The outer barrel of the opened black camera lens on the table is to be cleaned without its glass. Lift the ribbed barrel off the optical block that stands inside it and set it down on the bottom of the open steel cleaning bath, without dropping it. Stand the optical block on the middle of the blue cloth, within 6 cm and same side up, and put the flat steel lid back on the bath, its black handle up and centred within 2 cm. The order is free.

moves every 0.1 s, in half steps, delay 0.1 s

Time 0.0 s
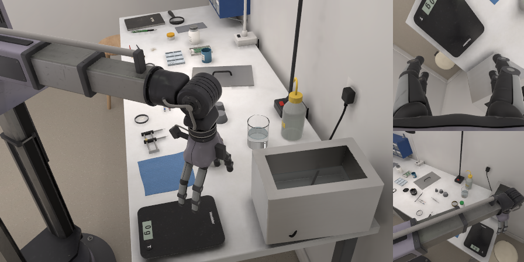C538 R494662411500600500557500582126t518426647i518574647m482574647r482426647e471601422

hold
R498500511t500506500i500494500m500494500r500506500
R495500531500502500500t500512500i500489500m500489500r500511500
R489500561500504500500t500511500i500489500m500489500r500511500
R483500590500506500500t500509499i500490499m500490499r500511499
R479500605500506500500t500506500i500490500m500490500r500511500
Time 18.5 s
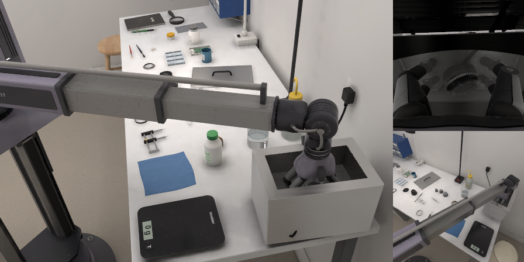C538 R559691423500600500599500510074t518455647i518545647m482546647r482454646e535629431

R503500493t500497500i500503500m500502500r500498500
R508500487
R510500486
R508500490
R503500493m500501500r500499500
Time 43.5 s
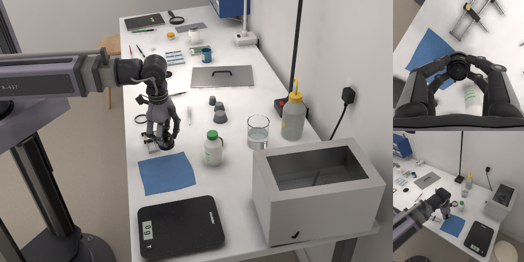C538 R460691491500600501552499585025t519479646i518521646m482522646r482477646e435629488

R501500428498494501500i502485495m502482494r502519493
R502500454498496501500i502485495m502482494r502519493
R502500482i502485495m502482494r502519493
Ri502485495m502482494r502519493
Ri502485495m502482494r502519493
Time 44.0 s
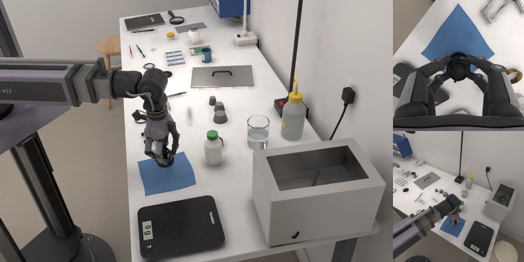C538 R461691471500600500547500588025t519479646i518521646m482522646r482477646e436629474

Ri502485495m502482494r502519493
Ri502485495m502482494r502519493
Ri502485495m502482494r502519493
R500506500i502485495m502482494r502519493e497506500
R500518500i502485495m502482494r502519493e497520500
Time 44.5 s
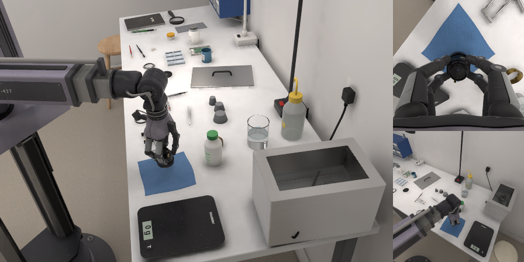C538 R461691471500600500547500588025t519479646i518521646m482522646r482477646e436629475

R500534500i502485495m502482494r502519493e497532500
R500544500i502485495m502482494r502519493e497542500
R500548500i502485495m502482494r502519493e497546500
R500540500i502485495m502482494r502519493e497542500
R500524500i502485495m502482494r502519493e497526500
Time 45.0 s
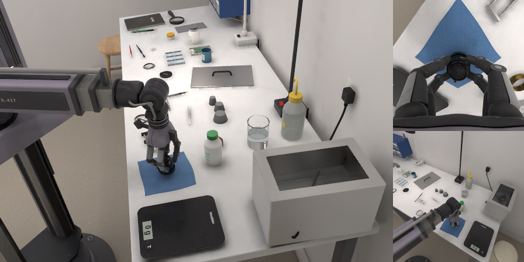C538 R461700471500600500547500588025t519479646i518521646m482522646r482477646e436638475

Ri502485495m502482494r502519493
Ri502485495m502482494r502519494
R500500500i502485495m502482494r502519494
Ri502485495m502482494r502519494
Ri502485495m502482494r502519493
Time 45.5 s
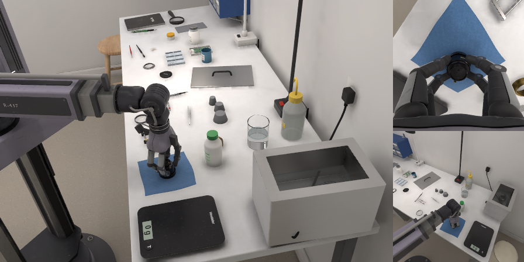C538 R461703471500600500547500588025t519479646i518521646m482522646r482477646e436641475

Rt499505498i501492497m501491497r501510497
Rt500499500i500499500m500499500r500501500
Ri500501500m500501500r500499500
Rt500499500i500501500m500501500r500499500
Rt500498500i500502500m500502500r500498500
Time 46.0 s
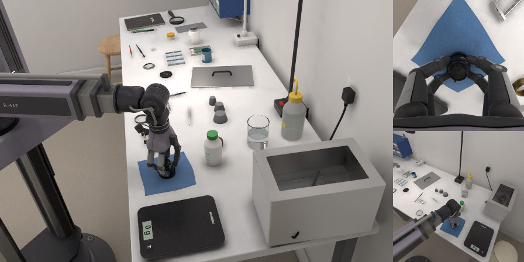C538 R461703471500600500547500588028t519478646i518522646m482524646r482476646e436641475

Rt500497500i500503500m500502500r500498500
Rt500492500i500508500m500507500r500493500
Ri500508500
Rt500495500i500506500r500496500
Rt500498500
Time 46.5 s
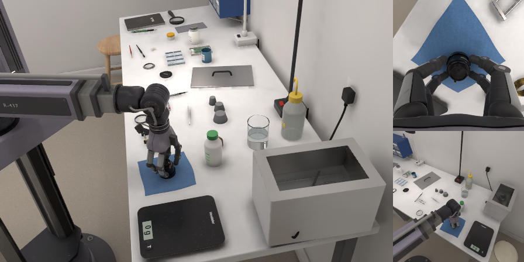C538 R461703471500600500547500588042t519471646i518529646m482530646r482470646e436641475

Rt499499500
Rt499500501
hold
hold
hold
